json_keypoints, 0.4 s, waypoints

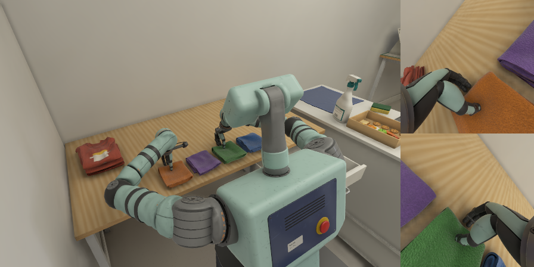R 608 -172 801, -28 0 -96, 96 0 -28, 27, tips 13 19 105, 18 59 105, 4 59 105. L 603 125 801, -22 0 -98, -98 0 22, 38, tips 13 -13 105, 17 -64 105, 4 -64 105. Base. Camera -209 378 1523, 74 -39 -55, -49 -87 -4
{"right": {"points": [642.1, -172.1, 916.0, 585.4, -172.0, 807.6, 630.9, -172.0, 794.2], "thumb": [12.6, 18.9, 104.7], "index": [17.7, 59.3, 105.0], "middle": [3.7, 58.5, 105.3]}, "left": {"points": [629.4, 125.2, 917.7, 575.0, 125.3, 806.8, 631.7, 125.1, 794.3], "thumb": [12.7, -13.3, 104.6], "index": [17.5, -64.0, 105.3], "middle": [3.5, -63.8, 105.0]}, "base": [0.0, 0.0, 0.000]}

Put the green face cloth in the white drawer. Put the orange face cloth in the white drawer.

{"right": {"points": [637.3, -171.9, 916.1, 586.9, -171.8, 805.8, 620.0, -171.8, 796.1], "thumb": [12.6, 26.2, 104.7], "index": [17.7, 53.2, 105.0], "middle": [3.7, 50.8, 105.3]}, "left": {"points": [625.3, 125.1, 918.4, 577.1, 125.1, 806.2, 621.6, 125.0, 796.4], "thumb": [12.9, -19.3, 104.6], "index": [17.5, -56.4, 105.3], "middle": [3.5, -56.2, 105.0]}, "base": [0.0, -0.1, 0.000]}
